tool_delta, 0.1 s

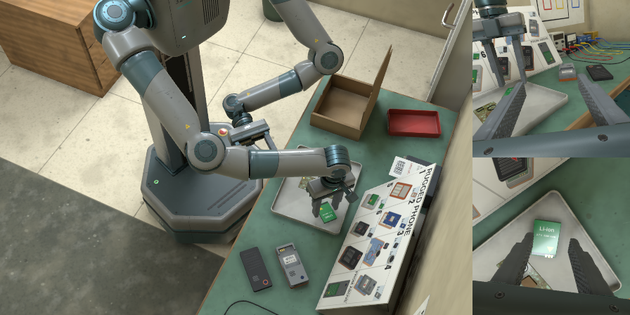R 213 1383 740, -1 100 0, -93 0 -37, 54. L 39 1338 860, 38 6 -92, -92 0 -38, 80. Camera 1428, -3 83 56, 100 4 0

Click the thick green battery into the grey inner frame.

R494491512500500500500 L500500500500500500500
